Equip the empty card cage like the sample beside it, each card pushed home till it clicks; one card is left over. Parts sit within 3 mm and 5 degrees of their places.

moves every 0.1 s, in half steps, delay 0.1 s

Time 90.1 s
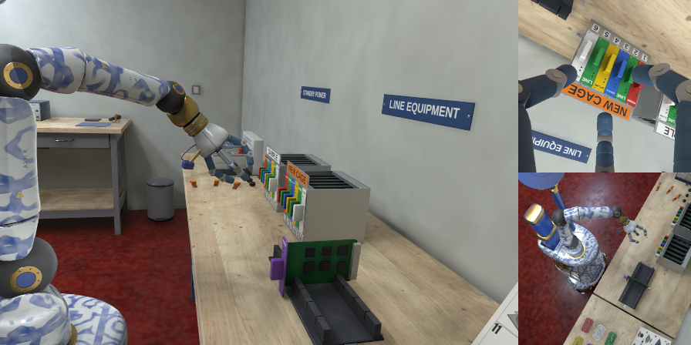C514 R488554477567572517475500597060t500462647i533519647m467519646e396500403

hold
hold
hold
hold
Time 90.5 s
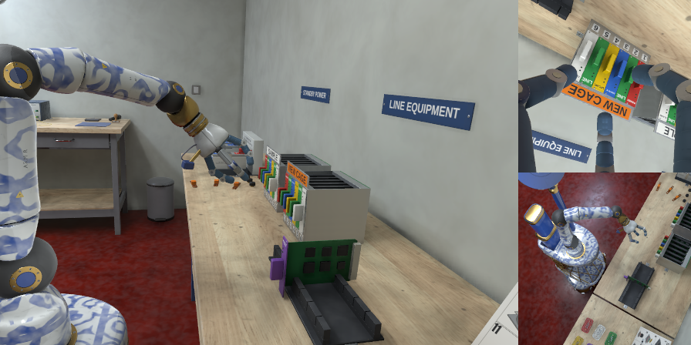C514 R488554477567572517475500597060t500462647i533519647m467519646e396500403

done
